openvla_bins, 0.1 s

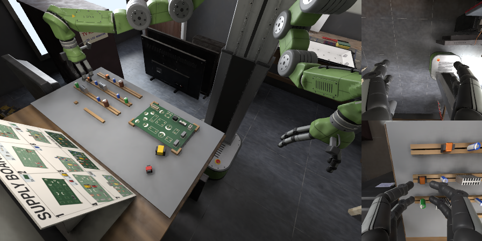R -487 -228 834, -5 64 76, 82 46 -33, 31, tips 19 -23 147, 18 24 146, -18 23 147, -18 -24 146. L 411 104 546, -5 65 76, -82 -46 34, 126, tips 18 74 147, 18 -74 147, -18 -74 147, -18 74 147. Base. Camera 579, 5 -65 -76

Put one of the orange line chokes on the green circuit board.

128 128 128 128 128 128 64 128 128 128 128 128 128 128 128 128 128 128 128 128 128 128 128 128 128 255 128 128 128 128 128 128 128 128 128 128 128 128 128 128 128
